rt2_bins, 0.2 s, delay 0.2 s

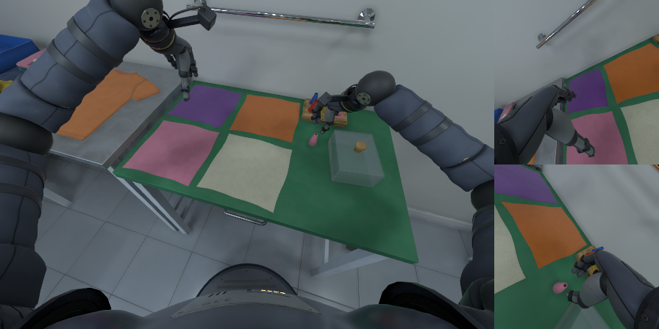R 594 -255 845, 0 0 -100, 98 18 0, 33, tips 15 23 125, 24 71 125, 7 71 125, -10 41 66, -21 39 59. L 600 146 995, 0 0 -100, -100 0 0, 96, tips 15 12 123, 21 -106 124, 4 -106 125, -13 -107 122, -28 -104 102. Base. Head -1 54. Camera 123 -1 1270, 59 -1 -81, -2 -100 0

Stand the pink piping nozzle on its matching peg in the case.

0 128 129 114 128 128 128 167 128 128 128 128 128 128 128 128 128 128 128 128 128 128 128 128 128 128 128 128 128 0 128 128 128 128 128 128 128 128 128 128 128 128 128 128 128 128 128 128 128 128
